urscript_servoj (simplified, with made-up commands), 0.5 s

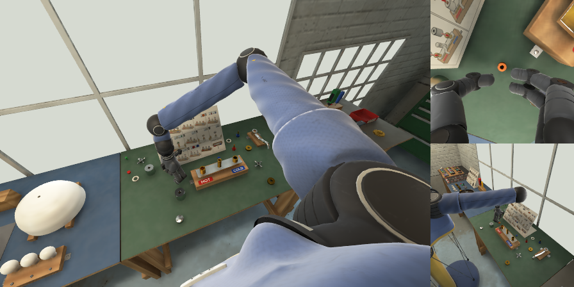R joints 90 33 -118 108 -64 -8 -34, 672 -154 45, 0 0 -100, -95 -30 0, 28, tips 0 -26 159, 15 24 160, -15 25 160. Torso joints 859. Base. Camera 125 -52 827, 58 -40 -71, -57 -82 0
servoj([1.5730, 0.5813, -2.0525, 1.8867, -1.1145, -0.1466, -0.6013])
rq_move(208)
set_thumb([0.000, -0.026, 0.159])
set_index([0.015, 0.024, 0.160])
set_middle([-0.015, 0.025, 0.160])
set_torso([0.859])
set_base([0.000, 0.000, 0.0000])

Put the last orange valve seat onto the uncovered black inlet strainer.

servoj([1.5655, 0.5839, -2.0539, 1.8861, -1.1049, -0.1577, -0.6111])
set_index([0.015, 0.025, 0.160])
set_middle([-0.015, 0.024, 0.160])
set_base([0.000, 0.000, 0.0006])
